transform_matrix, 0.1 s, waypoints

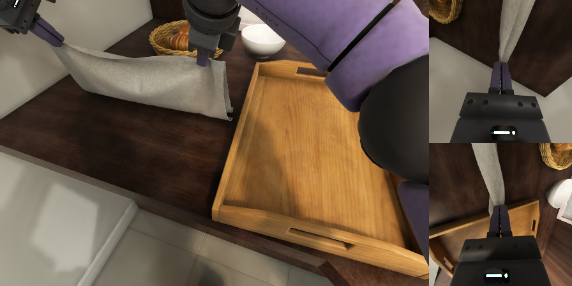R 457 167 174, 42 30 -86, 89 7 46, 2. L 435 473 170, 50 -5 -86, -86 -7 -50, 2. Camera 132 31 349, 62 22 -75, 34 -94 0
right matrix: -0.196 0.887 0.418 0.457 0.951 0.068 0.301 0.167 0.239 0.457 -0.857 0.174; gripper: 0.002
left matrix: 0.037 -0.864 0.502 0.435 -0.996 -0.071 -0.049 0.473 0.078 -0.499 -0.863 0.170; gripper: 0.002

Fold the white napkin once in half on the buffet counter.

right matrix: -0.191 0.893 0.407 0.433 0.953 0.069 0.296 0.165 0.236 0.444 -0.864 0.156; gripper: 0.001
left matrix: 0.032 -0.920 0.390 0.411 -0.992 -0.075 -0.097 0.469 0.118 -0.384 -0.916 0.152; gripper: 0.000
